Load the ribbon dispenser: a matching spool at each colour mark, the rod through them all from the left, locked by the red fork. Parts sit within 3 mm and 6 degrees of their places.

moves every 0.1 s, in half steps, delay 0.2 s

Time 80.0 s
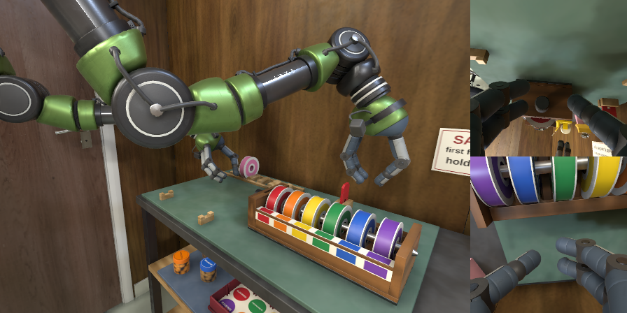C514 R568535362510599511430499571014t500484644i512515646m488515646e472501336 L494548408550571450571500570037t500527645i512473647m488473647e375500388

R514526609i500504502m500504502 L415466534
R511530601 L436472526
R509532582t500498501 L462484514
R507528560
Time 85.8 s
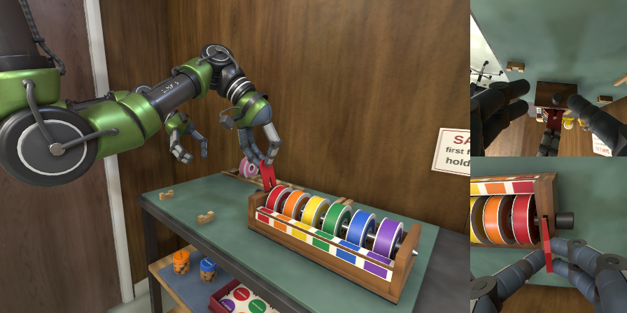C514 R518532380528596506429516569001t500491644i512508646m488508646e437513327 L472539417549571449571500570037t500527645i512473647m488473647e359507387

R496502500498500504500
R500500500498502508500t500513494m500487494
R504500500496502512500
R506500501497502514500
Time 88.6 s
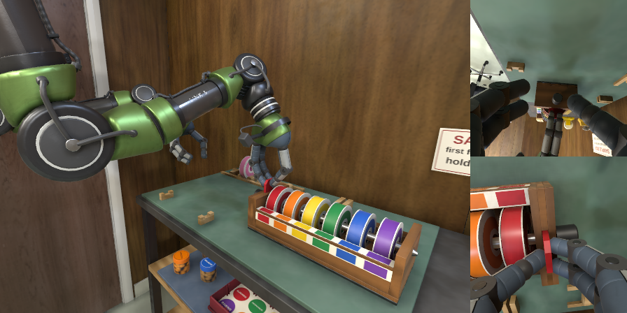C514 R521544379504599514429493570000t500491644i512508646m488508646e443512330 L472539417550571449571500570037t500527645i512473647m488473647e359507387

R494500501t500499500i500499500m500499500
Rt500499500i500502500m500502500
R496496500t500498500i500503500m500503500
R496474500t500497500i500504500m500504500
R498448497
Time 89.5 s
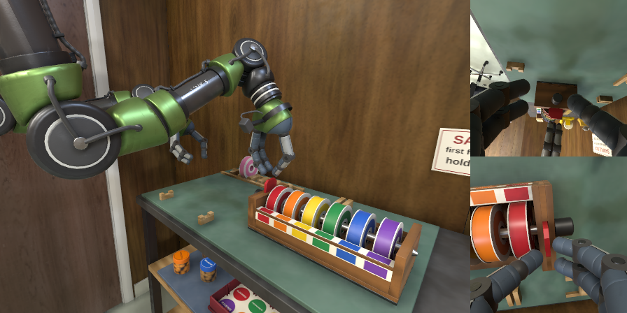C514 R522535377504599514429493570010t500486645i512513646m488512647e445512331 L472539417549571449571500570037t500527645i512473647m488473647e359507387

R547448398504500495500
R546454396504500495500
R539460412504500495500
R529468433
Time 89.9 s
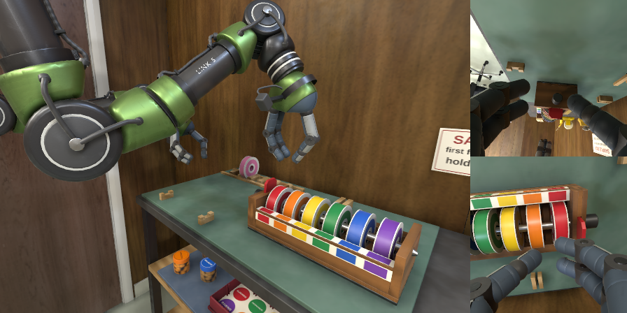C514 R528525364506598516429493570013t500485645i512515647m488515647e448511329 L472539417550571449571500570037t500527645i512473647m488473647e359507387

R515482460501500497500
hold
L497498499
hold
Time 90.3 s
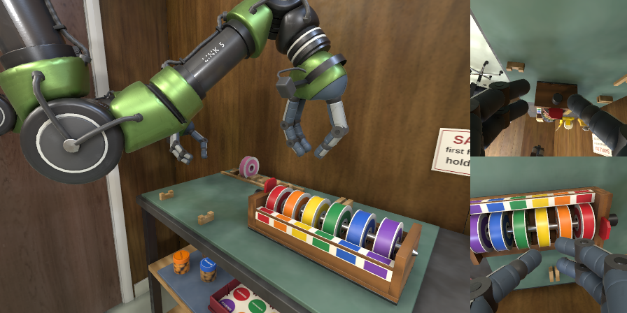C514 R535519351508598519429493570013t500484646i512515647m488515647e451511326 L472539417549571449571500570037t500527645i512473647m488473647e359507387

hold
hold
hold
hold
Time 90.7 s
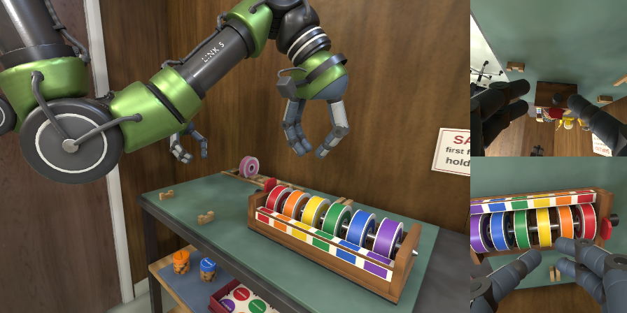C514 R535519351508598518429493570013t500484646i512515647m488515647e451511326 L472539417550571449571500570037t500527645i512473647m488473647e359507387

hold
hold
hold
hold
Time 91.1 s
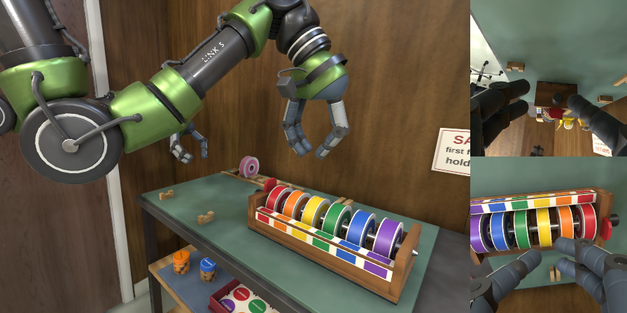C514 R535519351508598518429493570013t500484646i512515647m488515647e451511326 L472539417549571449571500570037t500527645i512473647m488473647e359507387

done
